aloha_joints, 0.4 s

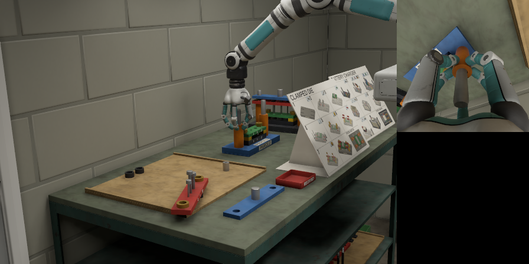R joints 1 65 64 0 51 0, 740 -11 110, 0 0 -100, 100 -1 0, 31, tips 0 -24 146, 21 -7 145, 13 18 145, -14 20 146, -23 -8 146. Torso joints 863. Base. Camera -250 1588 544, 58 -78 -23, -81 -59 -4
[0.017, 1.132, 1.112, -0.005, 0.894, -0.007, 0.20, 0.000, -0.024, 0.146, 0.021, -0.007, 0.145, 0.013, 0.018, 0.145, -0.014, 0.020, 0.146, -0.023, -0.008, 0.146, 0.863, 0.000, 0.000, 0.000]

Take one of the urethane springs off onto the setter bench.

[0.016, 1.108, 1.123, -0.004, 0.905, -0.007, 0.10, 0.000, -0.017, 0.142, 0.014, -0.004, 0.141, 0.007, 0.011, 0.141, -0.008, 0.010, 0.141, -0.012, -0.005, 0.141, 0.863, 0.000, 0.000, 0.000]
